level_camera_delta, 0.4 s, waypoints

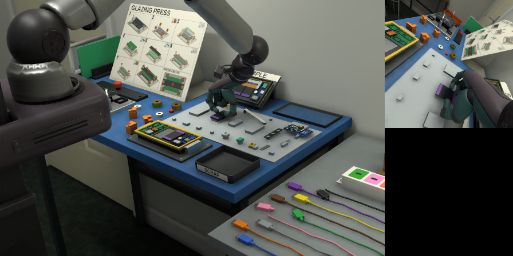R 36 610 1385, -2 100 -3, -66 1 75, 15, tips 17 25 107, 18 67 108, 6 44 72, -10 40 64, -21 40 57. Base. Camera 617, -3 42 91, 100 8 0

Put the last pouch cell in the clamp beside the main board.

R493490495500500500485t500506498i500494498m500500496r500500496l500500498 B500500500
